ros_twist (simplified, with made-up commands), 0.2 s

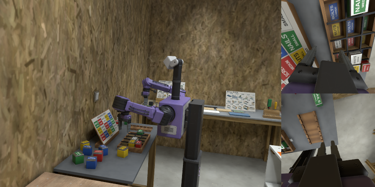R 419 -415 221, 0 0 -100, 12 -99 0, 20. L 423 63 99, 0 -1 -100, -97 26 -1, 75. Base. Camera -302 1711 682, 34 -93 -16, -93 -35 5

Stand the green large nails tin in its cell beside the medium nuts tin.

right_twist: {linear: {x: 0.000, y: 0.000, z: 0.000}, angular: {x: 0.00, y: 0.00, z: 0.00}}
right_gripper: {position: 0.020}
left_twist: {linear: {x: 0.027, y: 0.276, z: -0.008}, angular: {x: 0.00, y: -0.01, z: -0.17}}
left_gripper: {position: 0.075}
cmd_vel: {linear: {x: 0.000, y: 0.000}, angular: {z: 0.00}}
